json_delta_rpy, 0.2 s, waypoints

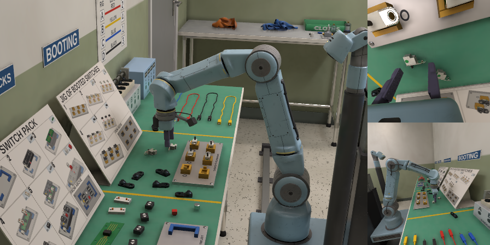R 474 -49 38, -6 0 -100, 3 100 0, 56. Base. Camera 195 1543 730, 13 -92 -36, -99 -15 2

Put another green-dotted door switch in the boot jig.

{"arm": {"position": {"x": 2.4, "y": 0.5, "z": 2.5}, "rotation": {"roll": 0.7, "pitch": 27.1, "yaw": 2.0}}, "base": {"forward": 0.0, "left": -0.7, "turn_left": 0.0}}
